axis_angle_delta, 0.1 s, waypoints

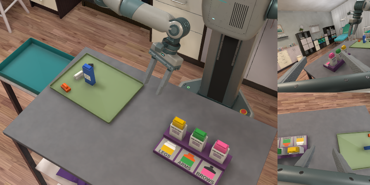R 608 -111 227, 43 -13 -89, -30 -96 0, 65. L 488 422 248, 75 -66 -7, -66 -74 -12, 128. Base. Camera 1344 289 1243, -53 -33 -78, -53 85 -1

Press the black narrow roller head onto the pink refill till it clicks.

right position: -2.3 -9.8 -0.4; rotation: -0.06 -0.01 -1.00 10.5; gripper: 6.8
left position: 0.0 0.0 0.0; rotation: 0.85 -0.42 0.31 0.1
base: 0.0 0.0 0.0
